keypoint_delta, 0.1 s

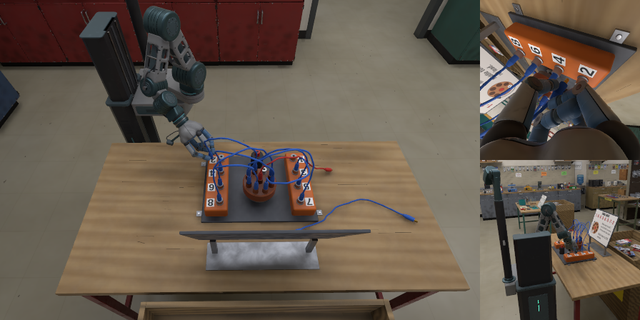R -123 853 709, 61 68 -40, 58 -4 81, 11, tips 0 -16 159, -15 0 130, 0 14 157, 23 0 97. Base. Camera 990, 0 78 62, 100 0 0

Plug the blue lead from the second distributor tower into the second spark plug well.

R529506527497491488485496470t500516492i498500497m500479488r501500502 B500500500
